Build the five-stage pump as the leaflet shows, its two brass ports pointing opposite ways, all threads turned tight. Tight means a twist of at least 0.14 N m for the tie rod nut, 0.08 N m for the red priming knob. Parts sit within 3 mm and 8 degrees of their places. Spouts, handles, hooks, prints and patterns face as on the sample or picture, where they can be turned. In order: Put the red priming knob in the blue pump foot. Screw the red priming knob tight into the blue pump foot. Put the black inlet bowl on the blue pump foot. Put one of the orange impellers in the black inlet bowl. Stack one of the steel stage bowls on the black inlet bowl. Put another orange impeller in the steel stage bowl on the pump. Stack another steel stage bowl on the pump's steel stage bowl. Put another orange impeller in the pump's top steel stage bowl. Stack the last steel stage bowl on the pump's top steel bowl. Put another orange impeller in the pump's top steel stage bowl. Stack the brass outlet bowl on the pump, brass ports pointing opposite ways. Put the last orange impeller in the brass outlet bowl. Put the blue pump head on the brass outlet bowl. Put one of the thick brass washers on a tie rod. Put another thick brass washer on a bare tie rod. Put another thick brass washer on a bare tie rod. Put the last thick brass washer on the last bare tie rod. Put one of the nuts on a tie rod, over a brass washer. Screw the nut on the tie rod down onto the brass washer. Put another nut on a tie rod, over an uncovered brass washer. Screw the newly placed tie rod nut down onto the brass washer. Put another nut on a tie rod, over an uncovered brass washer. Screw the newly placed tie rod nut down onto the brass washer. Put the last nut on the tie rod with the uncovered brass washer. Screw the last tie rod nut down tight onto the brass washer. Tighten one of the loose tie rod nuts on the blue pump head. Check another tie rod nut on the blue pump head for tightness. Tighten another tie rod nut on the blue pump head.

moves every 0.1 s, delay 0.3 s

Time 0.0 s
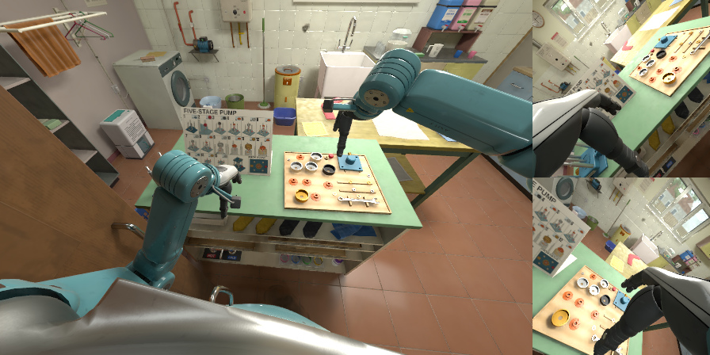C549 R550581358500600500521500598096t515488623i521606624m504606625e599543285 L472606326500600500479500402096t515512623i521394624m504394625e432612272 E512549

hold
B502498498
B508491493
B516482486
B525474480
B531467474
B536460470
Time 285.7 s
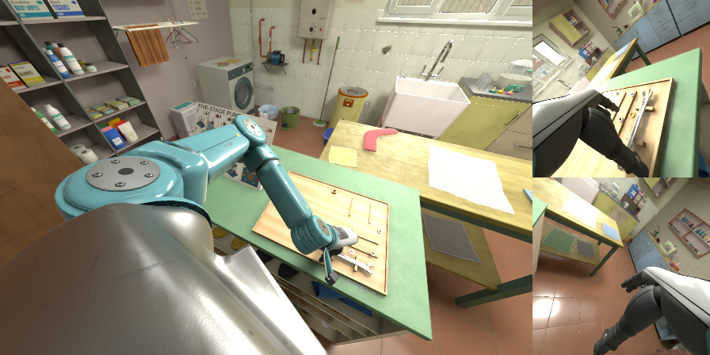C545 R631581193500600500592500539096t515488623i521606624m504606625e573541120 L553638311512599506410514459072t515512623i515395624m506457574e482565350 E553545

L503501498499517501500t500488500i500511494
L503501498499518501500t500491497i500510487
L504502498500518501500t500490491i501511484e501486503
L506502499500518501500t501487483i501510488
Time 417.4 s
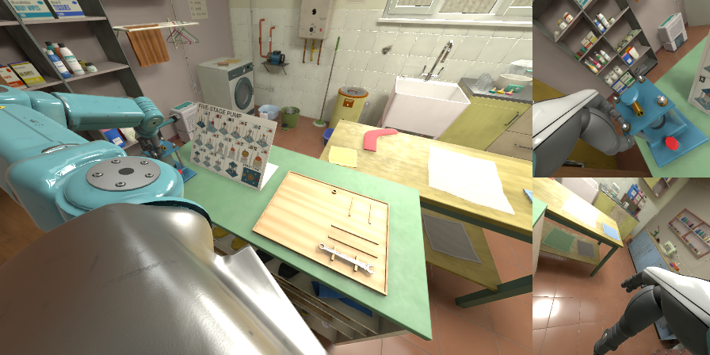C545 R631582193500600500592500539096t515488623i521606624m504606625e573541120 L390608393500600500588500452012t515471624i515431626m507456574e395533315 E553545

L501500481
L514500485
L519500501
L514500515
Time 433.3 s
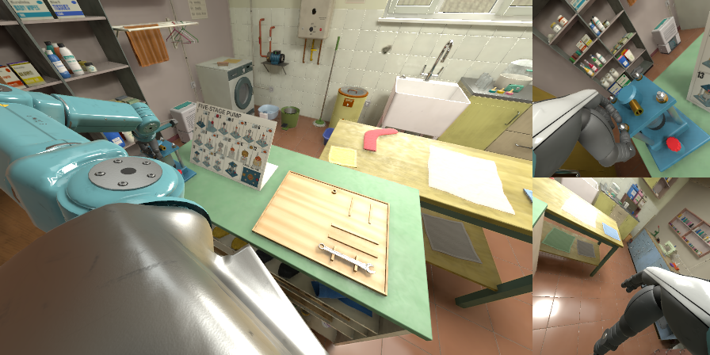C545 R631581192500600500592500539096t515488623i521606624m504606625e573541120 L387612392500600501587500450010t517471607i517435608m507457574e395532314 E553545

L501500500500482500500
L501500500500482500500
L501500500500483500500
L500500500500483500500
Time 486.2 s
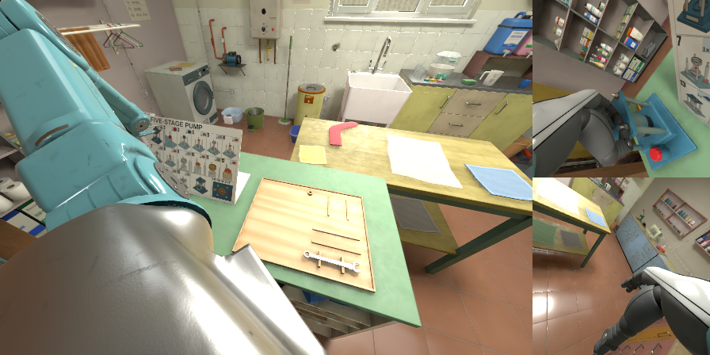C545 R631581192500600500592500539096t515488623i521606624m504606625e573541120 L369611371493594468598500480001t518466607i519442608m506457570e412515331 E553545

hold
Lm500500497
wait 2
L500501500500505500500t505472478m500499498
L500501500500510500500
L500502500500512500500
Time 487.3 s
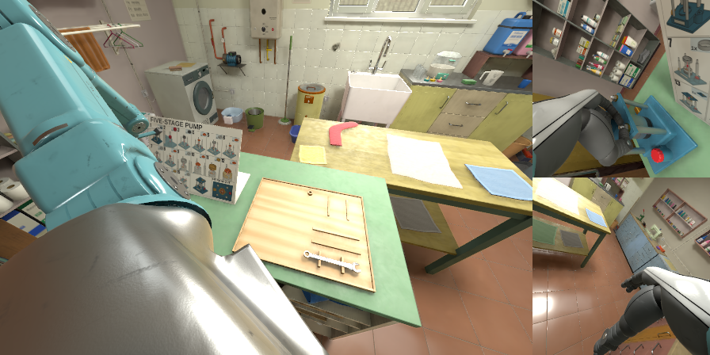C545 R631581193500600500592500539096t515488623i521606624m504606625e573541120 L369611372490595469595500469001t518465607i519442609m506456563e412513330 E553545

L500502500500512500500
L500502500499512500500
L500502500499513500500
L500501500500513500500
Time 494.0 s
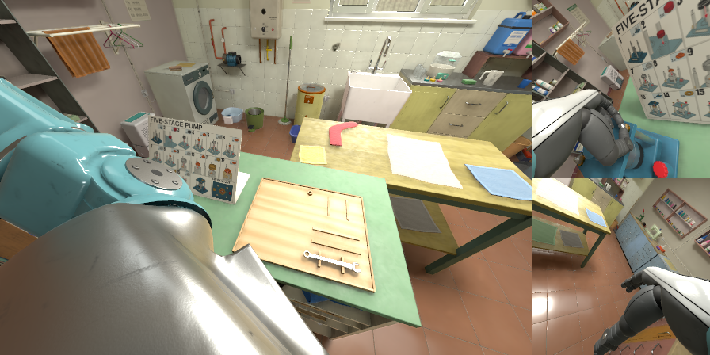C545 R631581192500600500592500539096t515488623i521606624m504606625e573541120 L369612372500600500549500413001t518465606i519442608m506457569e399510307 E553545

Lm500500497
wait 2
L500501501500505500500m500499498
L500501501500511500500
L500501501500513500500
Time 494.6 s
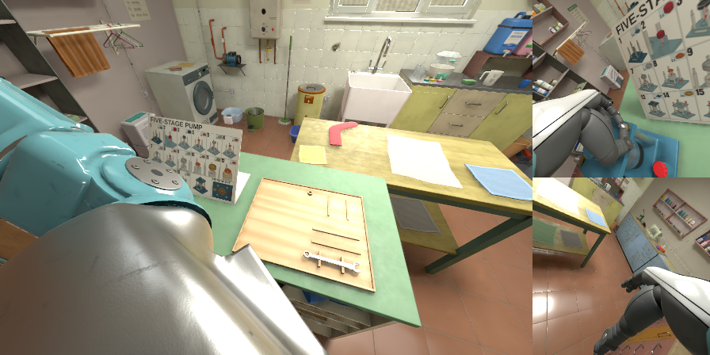C545 R631581192500600500592500539096t515488623i521606624m504606625e573541120 L369612372500600500549500413001t518465607i518442609m506457565e399510307 E553545

L500501501500513500500
L500501501500513500500
L500501501500513500500
L500501501500508500500
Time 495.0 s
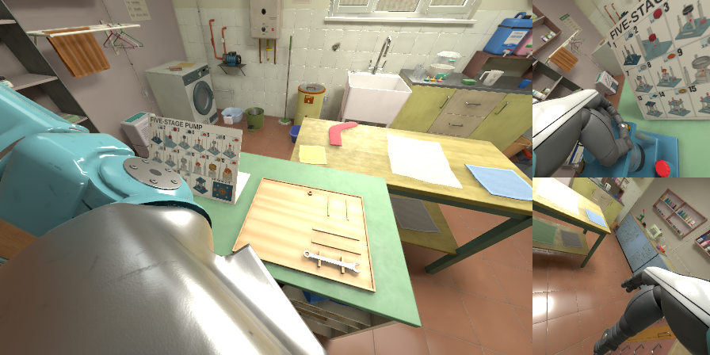C545 R631581193500600500592500539096t515488623i521606624m504606625e573541120 L369612372500600500538500407001t518465607i518442609m506456563e398511306 E553545

hold
hold
hold
L500501501500501500500
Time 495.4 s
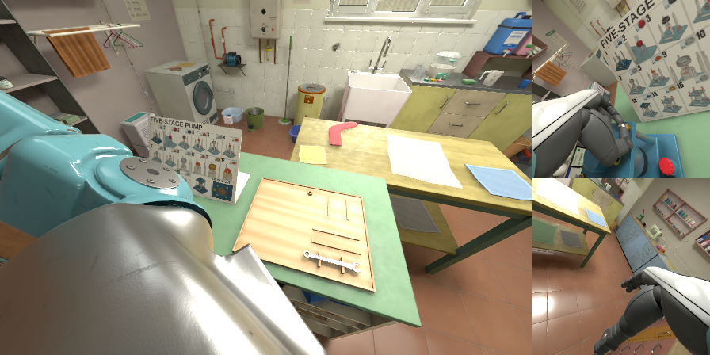C545 R631581192500600500592500539096t515488623i521606624m504606625e573541120 L369612372500600500523500403001t519465607i518442609m506456563e397512305 E553545

hold
hold
L500500500500500500500
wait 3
Lt501483489i504519487
Lt500497498i501504498
Lt500501500i500499500
Lt500502500i500498500
Lt500502500i500497500
Lt500503500i499497500
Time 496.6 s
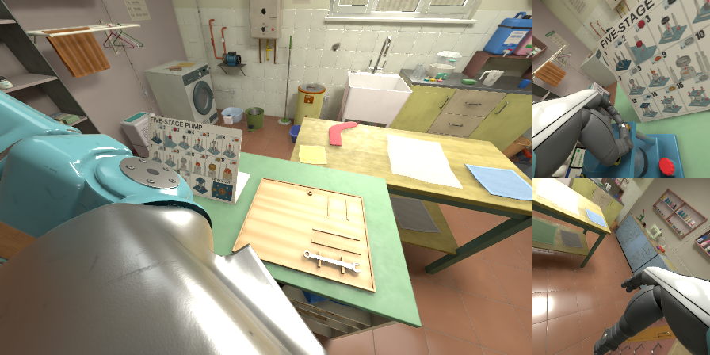C545 R631581192500600500592500539096t515488623i521606624m504606625e573541120 L369612372500600500522500403001t519465607i518442609m506456563e397512305 E553545

Lt500506500i499494499m500501503
Lt499504500i499496499m500501506
Lm500499507
Lm500500506
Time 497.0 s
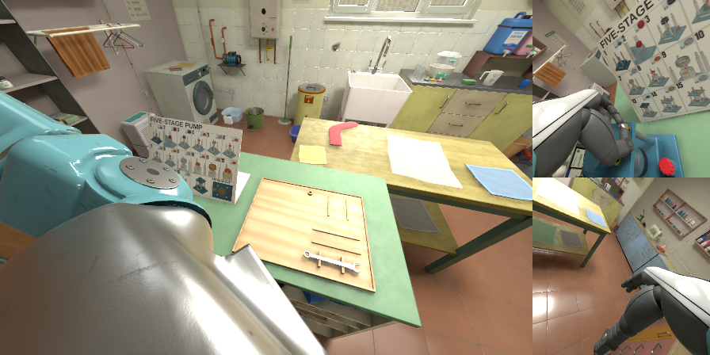C545 R631581192500600500592500539096t515488623i521606624m504606625e573541120 L369612372500600500522500402005t519467607i518439609m506456563e397512305 E553545

Lm500500506
hold
hold
L500501500499493502500
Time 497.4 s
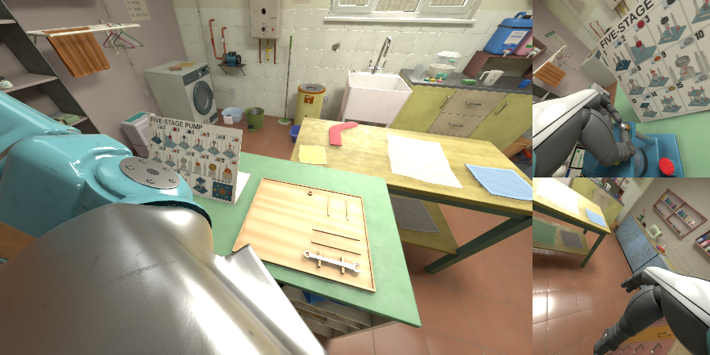C545 R631581192500600500592500539096t515488623i521606624m504606625e573541120 L369612372500600500522500402010t518471607i517435608m506456570e397512305 E553545

L500501501499487503500m500500501
L501501501499484503500
L501500500499483504500
L501500499498483504500
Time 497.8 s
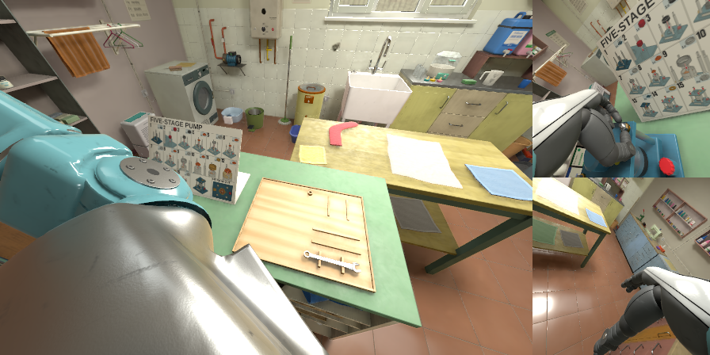C545 R631581192500600500592500539096t515488623i521606624m504606625e573541120 L369612372499600500526500403010t518471607i517435608m506457574e397512305 E553545

L501500500498483503500
L500500500498483503500
L500499500498483503500
L501500500497483503500
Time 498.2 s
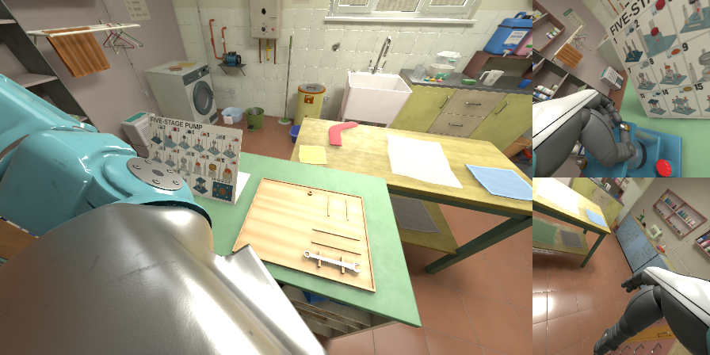C545 R631581192500600500592500539096t515488623i521606624m504606625e573541120 L369612372494600497548500412010t518471607i517435608m506457574e400509309 E553545

L501500500497483503500
L500500501497484503500
L500499501497484503500
L500500500497483503500
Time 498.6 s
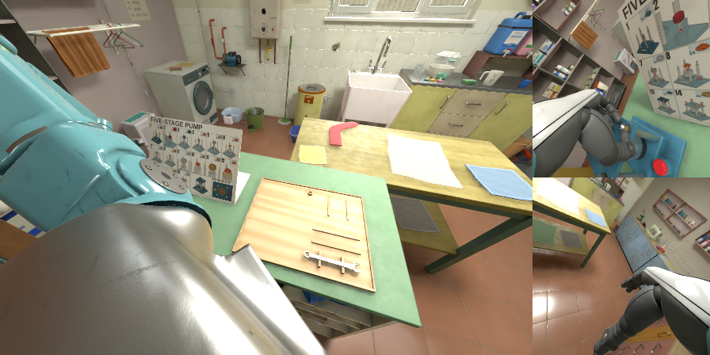C545 R631581192500600500592500539096t515488623i521606624m504606625e573541120 L369612372491599492569500427010t518471607i517435608m506457574e406507317 E553545

L500500500497483502500e510504514
L500500500496484502500
L500500500497485502500
L501500500498490501500
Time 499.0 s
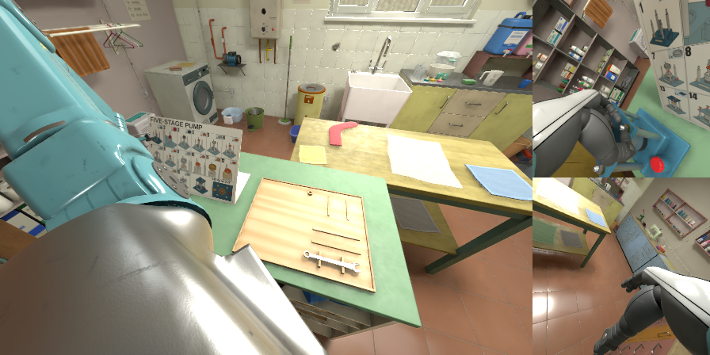C545 R631581192500600500592500539096t515488623i521606624m504606625e573541120 L369612372490598485584501446010t518471607i517435608m506457574e411507324 E553545

hold
hold
hold
hold
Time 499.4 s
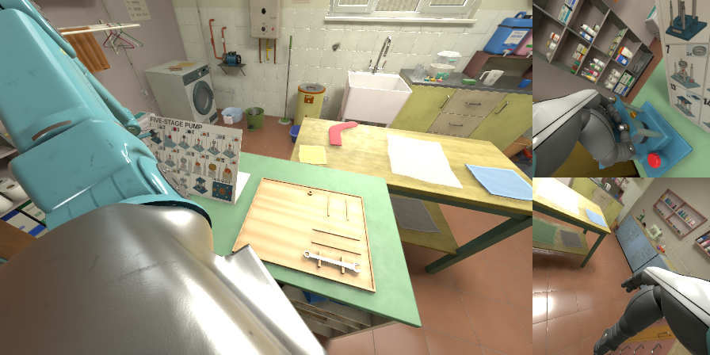C545 R631581192500600500592500539096t515488623i521606624m504606625e573541119 L369611371492597479594500465010t518471607i517435608m506457574e413509328 E553545

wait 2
Lt500495500i501505500
hold
Li501505500
Li500505500
Lt500501500i500505500
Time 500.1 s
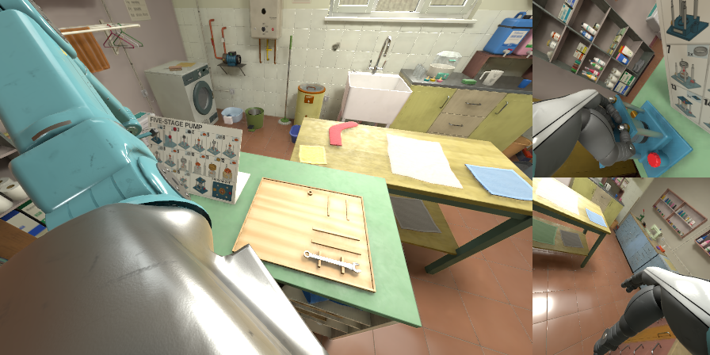C545 R631581192500600500592500539096t515488623i521606624m504606625e573541120 L369611372492597479594500465007t518469607i518437608m506457574e413509328 E553545

Lt500504500i500503500
Lt501491495i502510494m500500498
Lt502480488i504519486m500500497
Lt504472481i506524479m500500497
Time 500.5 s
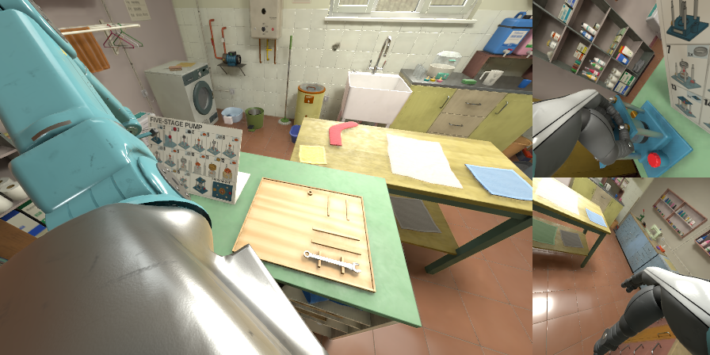C545 R631581192500600500592500539096t515488623i521606624m504606625e573541120 L369611372492597479594500465003t518467607i518442609m506457574e413509328 E553545

Lm500500497
Lt504471479i507527477m500500497
L500501500m500500497
Lm500500497
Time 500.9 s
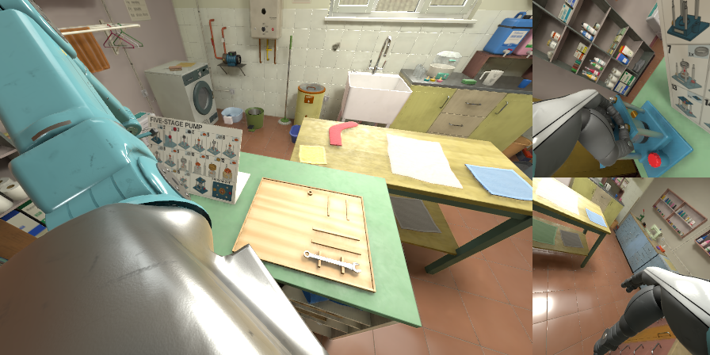C545 R631581192500600500592500539096t515488623i521606624m504606625e573541120 L369611372492597479594500465001t518466606i519442608m506457571e413509328 E553545

Lm500500497
hold
Lm500500497
hold
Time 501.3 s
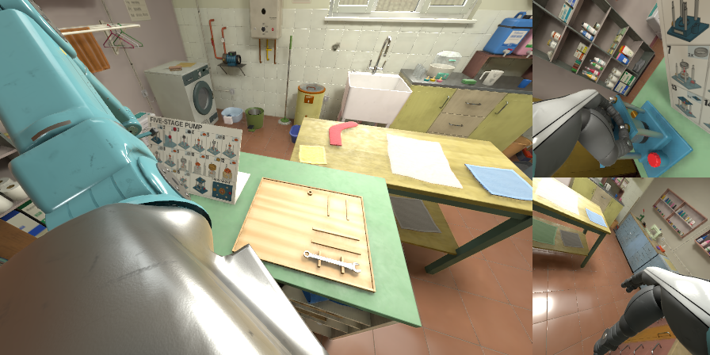C545 R631581192500600500592500539096t515488623i521606624m504606625e573541120 L369611372492597479594501465001t517465607i518442609m507457568e413509328 E553545

hold
L500502500500506500500m500499498
L500502500500511500500
L499502500500514499500
L499502500499513499500
L500502500499509500500
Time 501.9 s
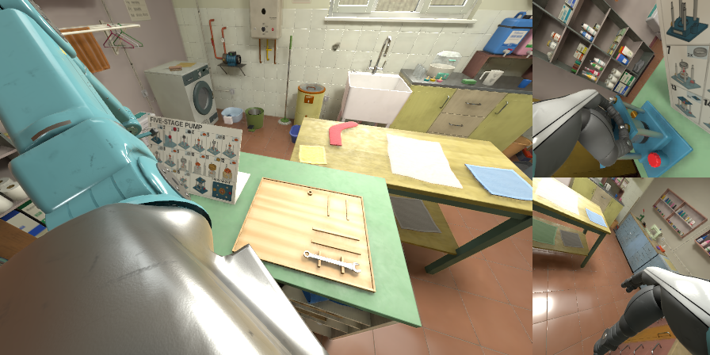C545 R631581192500600500592500539096t515488623i521606624m504606625e573541120 L369611372491597479593501463001t518465607i518442609m507456564e413509328 E553545

hold
hold
hold
hold
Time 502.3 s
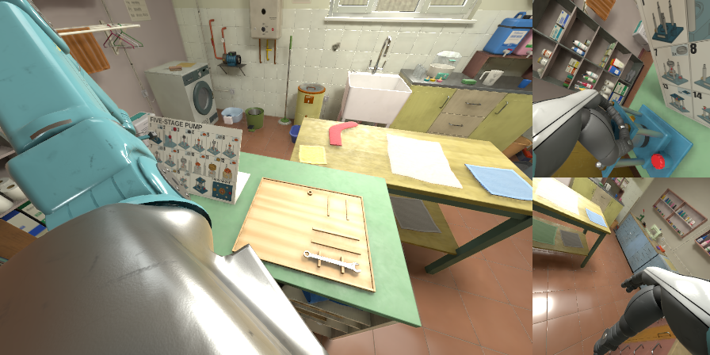C545 R631581192500600500592500539096t515488623i521606624m504606625e573541120 L369611372488597480586500448001t519465607i518442609m507456563e413507327 E553545

L500500500500500500500
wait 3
Lt501481488i504519487
Lt500497498i501504498
Lt500501500i500499500
Lt500502500i500498500
Lt500503500i500497500
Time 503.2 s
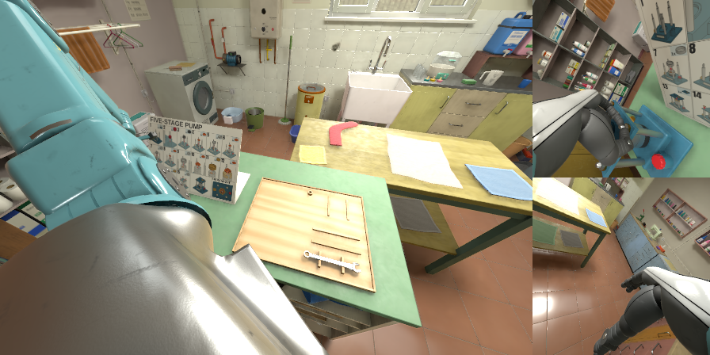C545 R631581192500600500592500539096t515488623i521606624m504606625e573541120 L369611372488597480586500448001t519465607i518442609m507456563e413507327 E553545

Lt500503500i499497500
Lt500506500i499493499m500501503
Lt499503500i499495499m500500506
Li500498499m500500506
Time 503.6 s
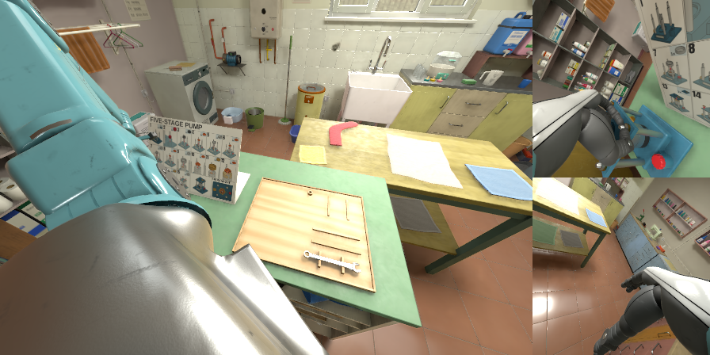C545 R631581192500600500592500539096t515488623i521606624m504606625e573541120 L369611372488597480585500448004t519467607i518440609m507456563e413507327 E553545

Lm500500506
Lm500500505
Lt500500499m500500505
hold
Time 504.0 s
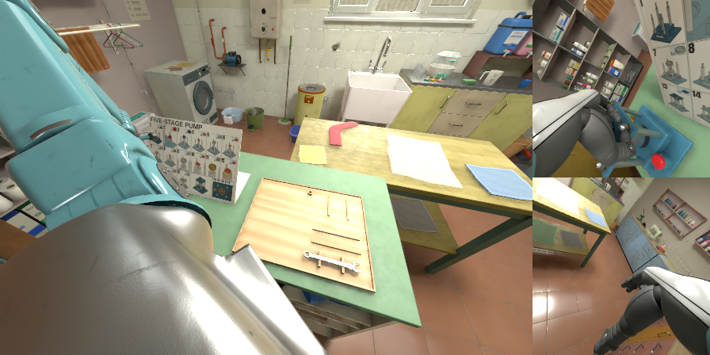C545 R631581192500600500592500539096t515488623i521606624m504606625e573541120 L369611372488597480585500448011t518471607i517434608m507456568e413507327 E553545

hold
L499501500503498498500
L499502500505496497500
L500502499506494497500
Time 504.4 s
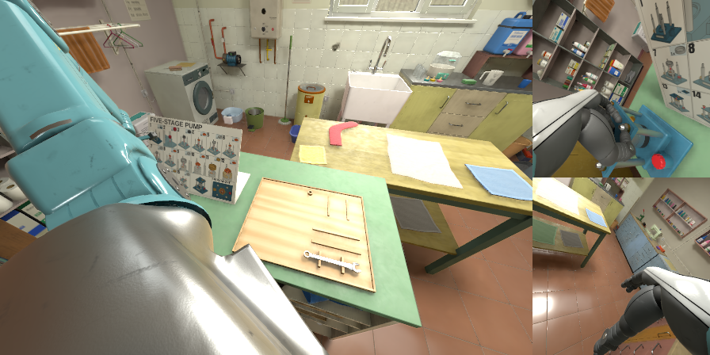C545 R631581192500600500592500539096t515488623i521606624m504606625e573541120 L369611372488597480585500448010t518471606i518435608m507456574e413507327 E553545

L500501499506494497500
hold
hold
hold
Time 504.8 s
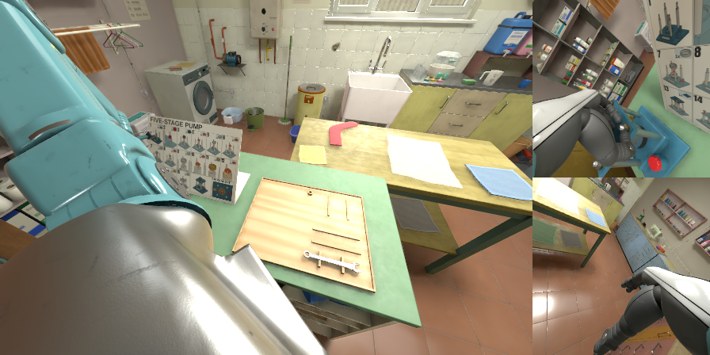C545 R631581192500600500592500539096t515488623i521606624m504606625e573541120 L369612372492599486588500452010t518471606i518435608m507456574e412507326 E553545

L500500500500499500500
hold
hold
hold
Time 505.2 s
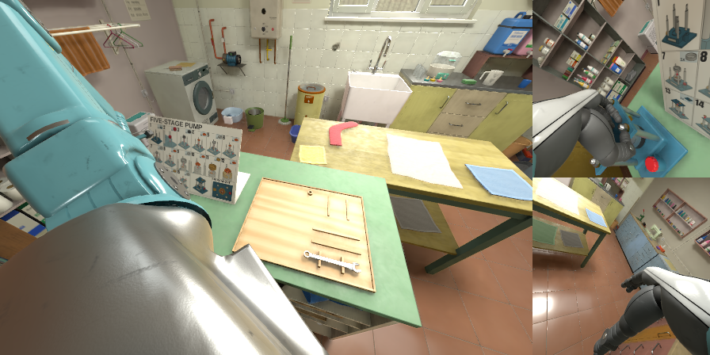C545 R631581192500600500592500539096t515488623i521606624m504606625e573541120 L369612372494599489589500455010t518471606i518435608m507456574e412507325 E553545

Lt500495500i501506499
hold
Li501505500
Li500505500
Lt500503500i500505500
Lt501498498i501505497m500500499
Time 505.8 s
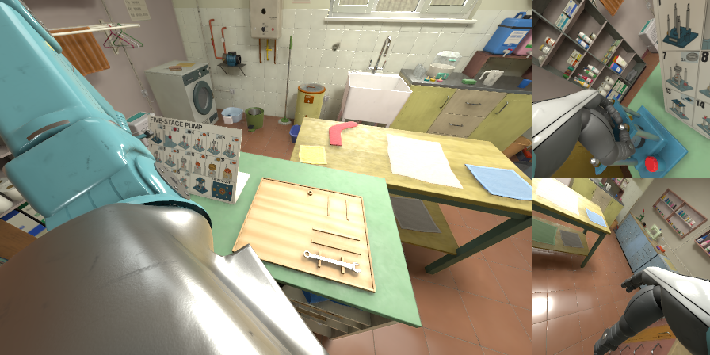C545 R631581192500600500592500539096t515488623i521606624m504606625e573541120 L369612372494599489590500456005t518468606i518439608m507456574e412507325 E553545

Lt502485491i503514490m500500497
L501501500t503475484i505522482
Lt503473482i505524480m500500497
Lt503472480i506527478m500500497
